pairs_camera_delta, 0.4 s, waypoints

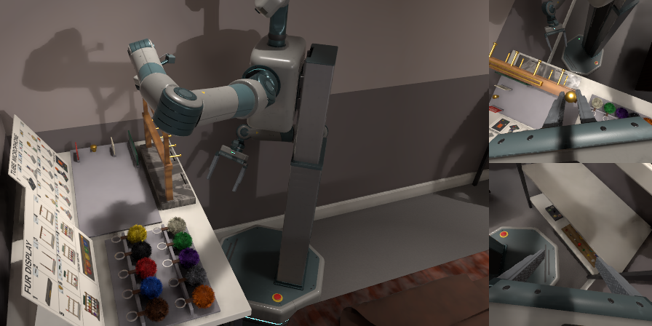R -107 93 2027, -40 92 3, -88 -39 27, 128. L -267 -144 1462, 13 69 71, 78 37 -50, 27. Base. Camera 1828, 5 -84 -54

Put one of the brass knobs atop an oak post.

R: position x=+0 y=+0 z=+0 rotation rx=+0.0 ry=+0.0 rz=+0.1 | L: position x=+0 y=+2 z=+1 rotation rx=-0.2 ry=-0.1 rz=+0.1 grip=+15 | base forward=+0 left=+0 turn_left=+0.0
